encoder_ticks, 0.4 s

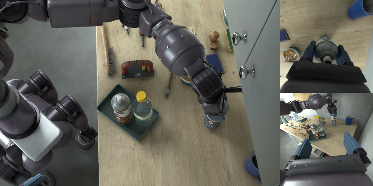R joints 35 2 11 113 -101 88 -42, 568 -78 263, 19 98 -7, 98 -19 4, 94. L joints 65 60 -47 68 62 -80 -132, 756 455 159, 32 18 -93, 49 -87 0, 60. Torso joints 259. Camera 858 25 1175, -30 27 -91, 75 66 -5
2441,2069,2174,3330,895,3047,1573,94,2784,2732,1511,2820,2756,1135,542,60,259

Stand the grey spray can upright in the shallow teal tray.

2439,2069,2174,3330,895,3047,1572,94,2703,2862,1560,3090,2828,1111,542,49,259
